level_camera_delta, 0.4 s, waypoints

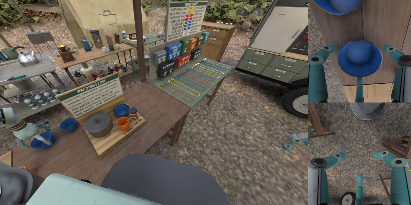R 466 327 110, 0 100 0, -13 0 99, 77, tips 0 -47 147, 41 24 146, -40 23 146. L -704 623 289, -1 100 0, 93 0 -37, 123, tips 0 70 146, 60 -35 147, -60 -35 147. Base. Head 13 45. Camera 673, 0 71 70, 100 0 0

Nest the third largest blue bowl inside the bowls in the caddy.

R500500500500500500501t500500500i501500500m500500500 L500500500500500500473t500486500i487507500m513508500 B500500500 E499500
